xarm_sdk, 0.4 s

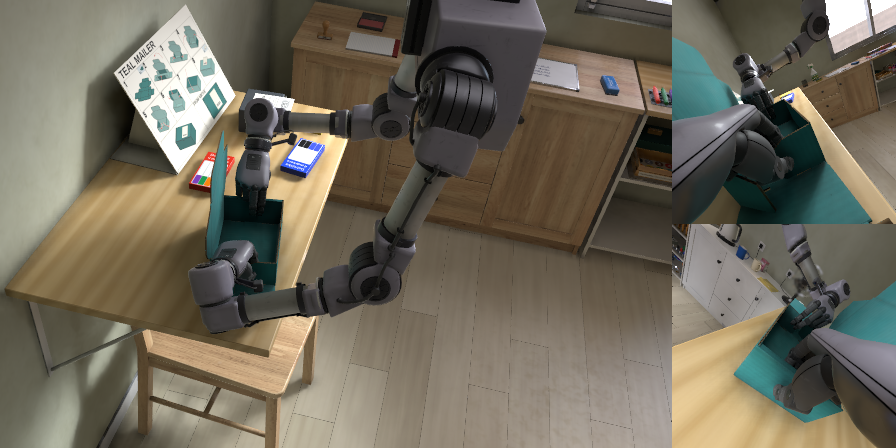R 389 -110 1025, 3 13 -99, -5 99 13, 5, tips 15 38 123, 21 58 124, 5 58 124, -12 43 54, -28 40 51. L 371 102 1020, -23 -37 -90, -2 93 -37, 0, tips 16 -43 122, 21 -55 125, 5 -54 126, -12 -43 55, -28 -40 49. Base. Camera 232 1193 2133, -2 -76 -66, -99 -6 10
right.set_servo_cartesian([388.7, -110.3, 1025.2, 172.7, 1.9, -177.5])
right.set_gripper_position(40)
right.move_thumb(15.3, 38.1, 122.7)
right.move_index(21.4, 57.5, 124.5)
right.move_middle(5.0, 57.8, 123.7)
right.move_ring(-11.8, 43.0, 54.0)
right.move_little(-27.8, 40.4, 51.2)
left.set_servo_cartesian([371.0, 101.9, 1020.5, -157.7, -12.8, 176.3])
left.set_gripper_position(0)
left.move_thumb(16.2, -42.8, 122.5)
left.move_index(21.2, -55.5, 125.3)
left.move_middle(5.0, -54.0, 125.9)
left.move_ring(-11.8, -42.6, 55.4)
left.move_little(-27.8, -40.3, 49.2)
base.move(0.0, 0.0, 0.0)

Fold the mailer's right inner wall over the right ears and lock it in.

right.set_servo_cartesian([384.6, -109.9, 1009.5, 173.2, 0.1, -177.8])
right.set_gripper_position(0)
right.move_thumb(15.3, 38.5, 122.6)
right.move_ring(-11.7, 43.0, 55.4)
right.move_little(-27.6, 40.0, 51.6)
left.set_servo_cartesian([367.0, 102.3, 1015.1, -157.6, -14.2, 176.1])
left.set_gripper_position(5)
left.move_thumb(18.2, -58.7, 115.6)
left.move_index(20.2, -44.5, 121.2)
left.move_middle(5.0, -43.3, 120.6)
left.move_ring(-11.6, -42.7, 55.3)
left.move_little(-27.4, -39.9, 50.7)
